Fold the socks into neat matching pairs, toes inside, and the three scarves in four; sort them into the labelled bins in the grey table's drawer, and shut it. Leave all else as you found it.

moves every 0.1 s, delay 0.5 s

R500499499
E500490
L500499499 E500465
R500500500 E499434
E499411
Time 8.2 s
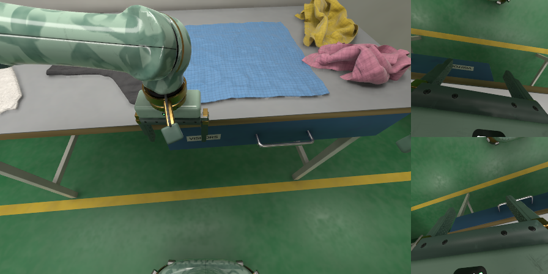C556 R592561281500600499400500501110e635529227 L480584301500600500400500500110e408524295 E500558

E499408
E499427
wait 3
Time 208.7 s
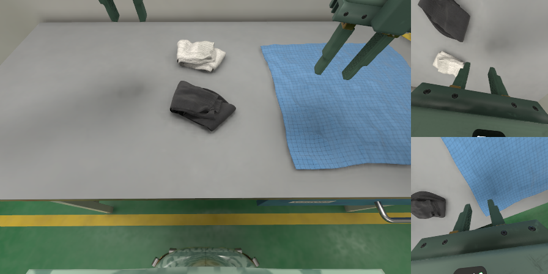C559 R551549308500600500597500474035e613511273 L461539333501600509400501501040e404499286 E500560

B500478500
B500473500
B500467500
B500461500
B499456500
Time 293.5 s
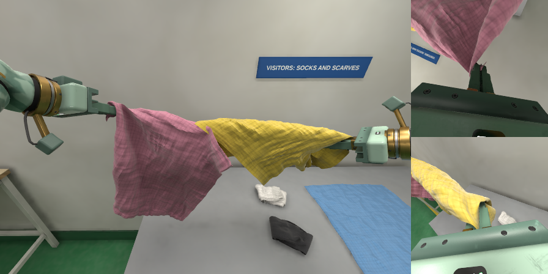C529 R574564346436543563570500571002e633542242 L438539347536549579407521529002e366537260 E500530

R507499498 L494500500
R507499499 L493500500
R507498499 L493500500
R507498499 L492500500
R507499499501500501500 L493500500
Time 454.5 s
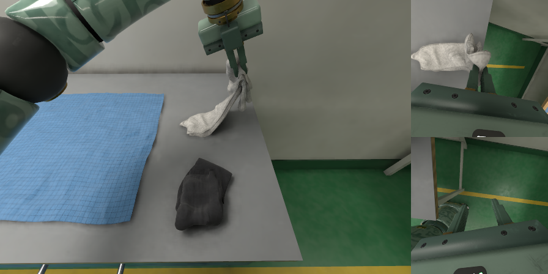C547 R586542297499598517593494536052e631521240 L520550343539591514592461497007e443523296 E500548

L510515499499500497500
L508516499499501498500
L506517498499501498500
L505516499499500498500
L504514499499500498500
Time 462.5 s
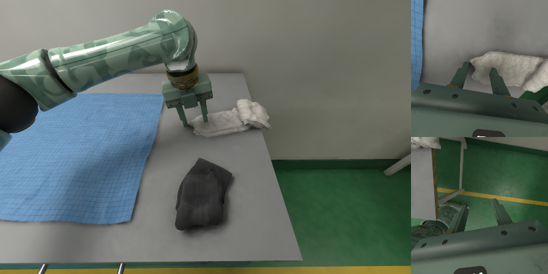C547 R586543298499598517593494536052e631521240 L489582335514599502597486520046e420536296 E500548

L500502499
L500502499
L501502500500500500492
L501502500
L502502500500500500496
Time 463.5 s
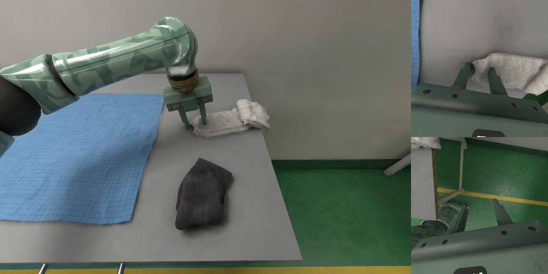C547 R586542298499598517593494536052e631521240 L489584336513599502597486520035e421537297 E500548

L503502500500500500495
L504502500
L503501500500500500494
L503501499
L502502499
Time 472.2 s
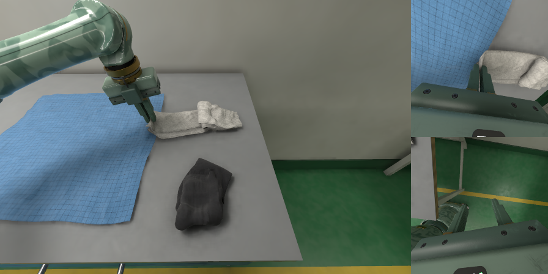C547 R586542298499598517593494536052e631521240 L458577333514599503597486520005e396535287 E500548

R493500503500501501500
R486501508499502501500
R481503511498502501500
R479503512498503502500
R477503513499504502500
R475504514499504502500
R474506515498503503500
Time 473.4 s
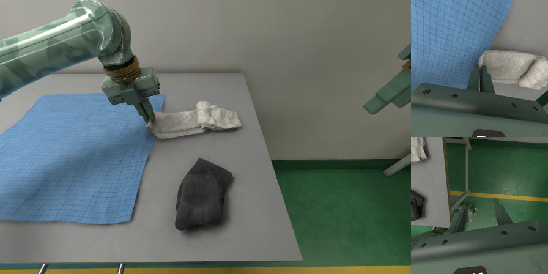C547 R570546307496599513596500528052e624516255 L458577333514599503597486520005e396535287 E500548

R470510518498504503500
R470510518498504503503
R470511518498505502500
R471512518498505502500
R472512518498504502500
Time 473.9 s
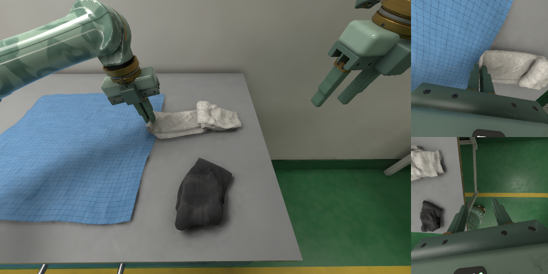C547 R553551317492599509598506520052e614516269 L458577333514599503597486520005e396535287 E500548

R473513517498504502500
R475514516498504501500
R476514516498503501500
R477514515499503501500
R479514514499503501500
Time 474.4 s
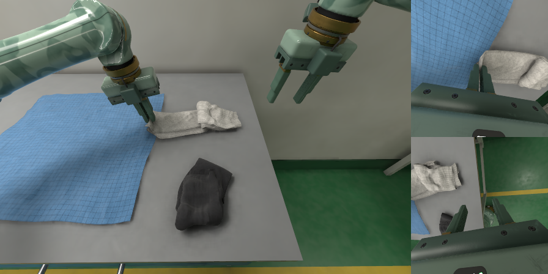C547 R537558327489599505599510511055e601518282 L458577333514599503597486520005e396535287 E500548

R481513512499503501500
R482512511499503501500
R484510510499502501500
R487509508499502501500
R493505504
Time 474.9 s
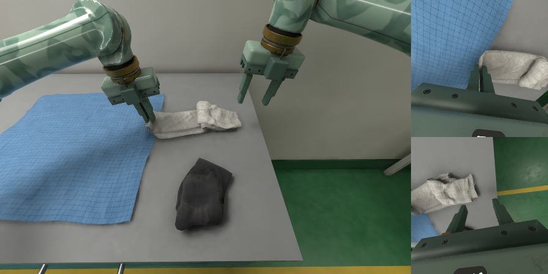C547 R524566336488599502599512505055e587523290 L458577333514599503597486520005e396535287 E500548

hold
R500499499
hold
hold
hold
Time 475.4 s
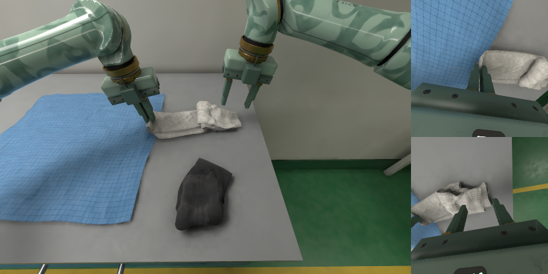C547 R516572341487599500599513500055e579526294 L458577333514599503597486520005e396535287 E500548

hold
R500505499
R500511498
R500515498
R500515498
R499515498
R500512498
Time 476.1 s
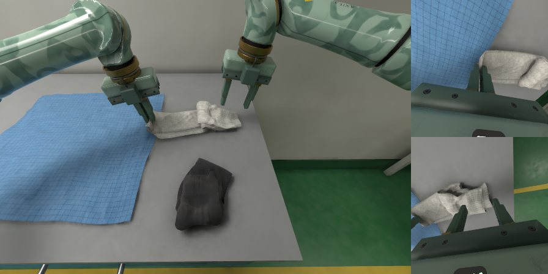C547 R516573341486599500599514500055e579527294 L458577333514599503597486520005e396535287 E500548

R500507498
hold
hold
hold
hold
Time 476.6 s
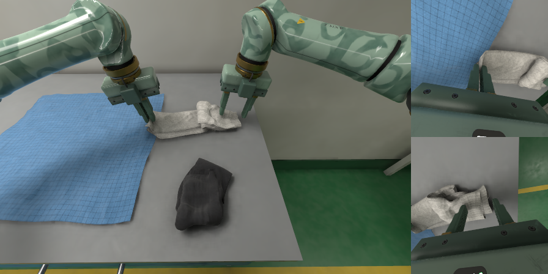C547 R516581340486599500599514500055e580531294 L458577333514599503597486520005e396535287 E500548

R500500499
R500502499
R500503500
R500502500
R500502499
R500502499
R500503499
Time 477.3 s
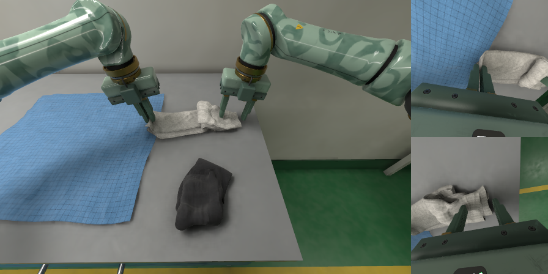C547 R516582340486599500599514500055e581532294 L458577333514599503597486520005e396535287 E500548

R500503499
R500502499
R500502500500500500494
R499502500
R497501499499500500494
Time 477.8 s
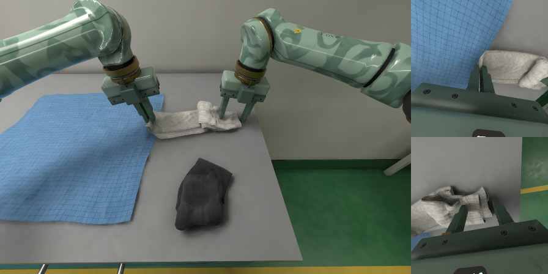C547 R516584340486599500599514500055e581533294 L458577333514599503597486520005e396535287 E500548

R496501499
R496501499500500501494
R496501499
R497501500500500501494
R496502500
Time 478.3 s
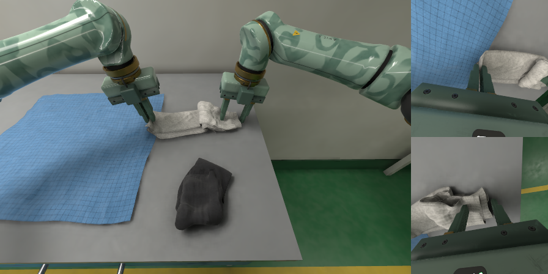C547 R515584340487599500599513500044e580533295 L458577333514599503597486520005e396535287 E500548

R496501500500500500494
R495501500
R496501499500499501494
R496501499
R497501499500500500494
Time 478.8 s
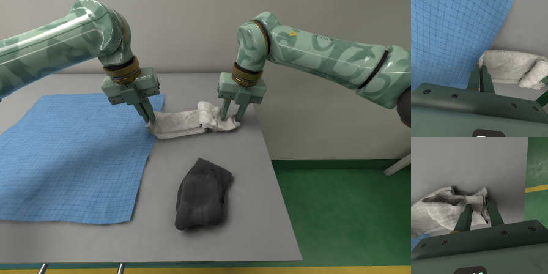C547 R514584340486599500599514500033e579534295 L458577333514599503597486520005e396535287 E500548

R496502499
R497501500
hold
hold
R499501499500500501484
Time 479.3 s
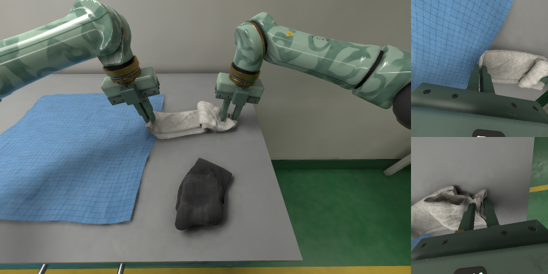C547 R512585340486599500599514500016e577534295 L458577333514599503597486520005e395535287 E500548

hold
hold
hold
hold
hold
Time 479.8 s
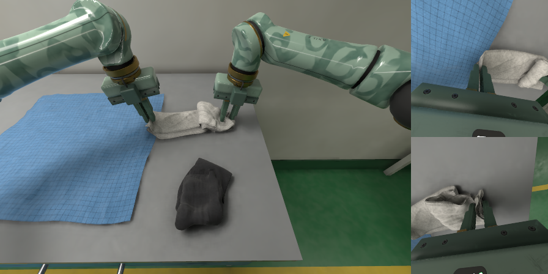C547 R512585340486599500599514500005e577534295 L458577333514599503597486520005e396535287 E500548

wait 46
R502497500
R505494500
R508493500501500499500
R509492500
R510492499
R511493499
R513495500
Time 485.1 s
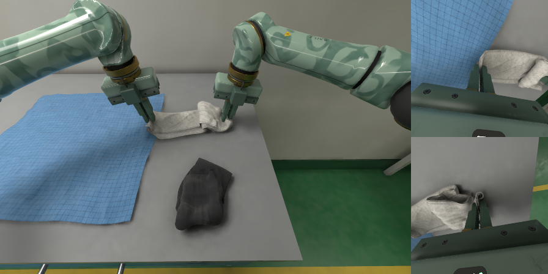C547 R512584340485599499599515500005e578533295 L458577333514599503597486520005e396535287 E500548

R514495500
R515496500
R515496500
R516497500
R516497499
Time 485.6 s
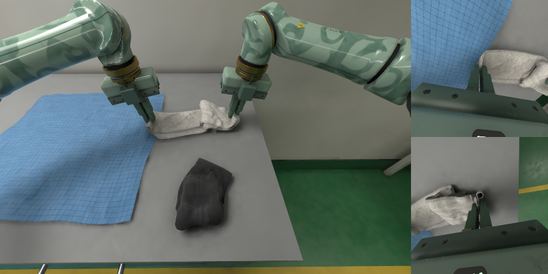C547 R517580340486599500599514500005e582531294 L458577333514599503597486520004e396535287 E500548

R515498499
R514498500
R513499500
R511499500
hold
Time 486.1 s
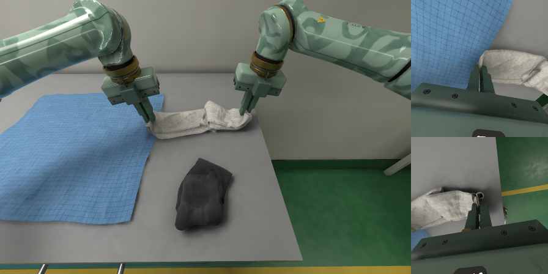C547 R526579340486599500599514500005e588530291 L458577333514599503597486520004e396535287 E500548

hold
R500499499
hold
hold
R501500499501499503500
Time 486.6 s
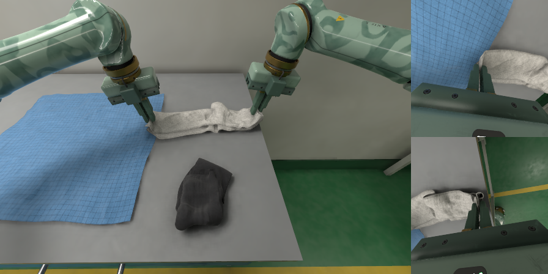C547 R533578341486599500599514500005e592530289 L458577333514599503597486520004e396535287 E500548

R502500500501500506500
R504500500500500509500
R504500499500500510500
R505501499501500511500
R505500499500500512500
R505500499500500513500
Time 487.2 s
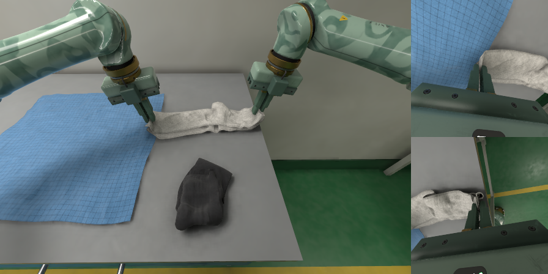C547 R533578340483599500599517501005e594531288 L458577333514599503597486520004e396535287 E500548

R505500500501500513500
R505500500501500512500
R505499499500500511500
R504499499500500509500
R504500500500500508500
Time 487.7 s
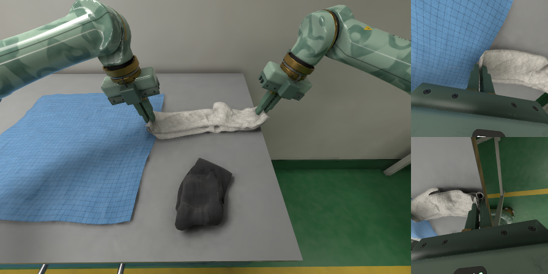C547 R535579340463593500593537500005e602538283 L458577333514599503597486520004e396535287 E500548

hold
hold
hold
hold
R500499499 L502494500
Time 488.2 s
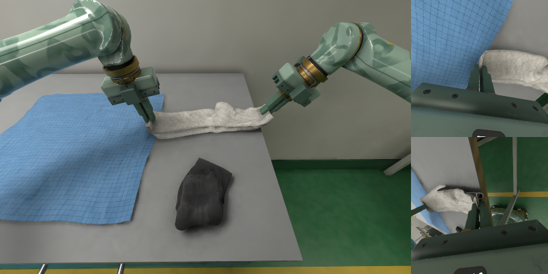C547 R538579340445584500584555501005e608544279 L458577333514599503597486520005e396535287 E500548

L504489500499501500500
L505487500
L506487500499501500500
L507487501499501500500
L509487501499502501500
L511486501500502502500
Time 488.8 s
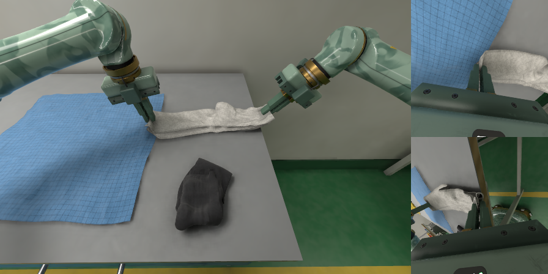C547 R538579340443582500582557501005e608544279 L459576333514599503597486520004e397534287 E500548

L514486500500501502500
L516486501500501503500
L517487501500502503500
L519489501501502503500
L520492501501502504500
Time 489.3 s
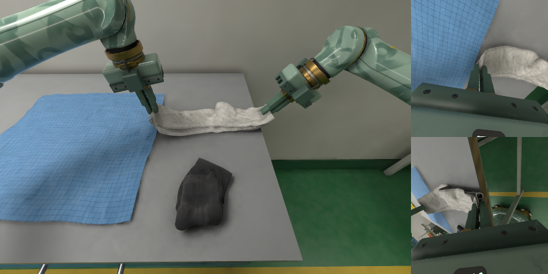C547 R538579340443582500582557501005e608544279 L463569334513599500598487517004e402529290 E500548

L521494501500502504500
L521496502500502504500
L522497502501502504500
L523497501501502505500
L522498501500503505500
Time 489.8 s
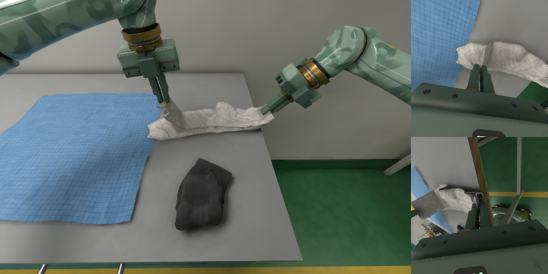C547 R538579340443582500582557501005e608544279 L473562335507600500599493514004e413522293 E500548

L522500502500503505500
L521504502500502504500
L521507501500502504500
L520510501500502504500
L519512501501502504500
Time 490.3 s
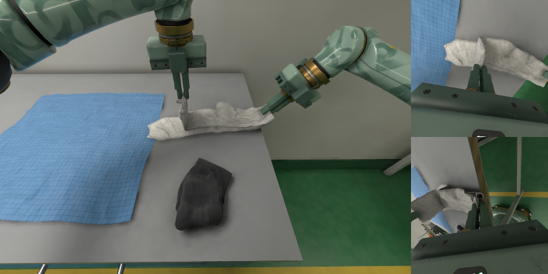C547 R538579340443582500582557501005e608544279 L485561336498600500599502510004e429519296 E500548

L517512501501502504500
L515512501500502504500
L514512501500502503500
L513512501500501502500
L512512500500501502500
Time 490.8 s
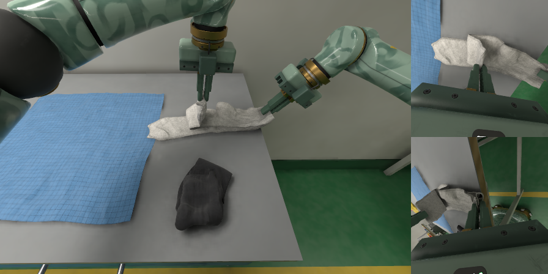C547 R538579340443582500582557501005e608544279 L496564338490599500599510506004e445521296 E500548

L511512500500501502500
L510512500500501502500
L508512500501501502500
L507511500501501502500
L505509500500501502500
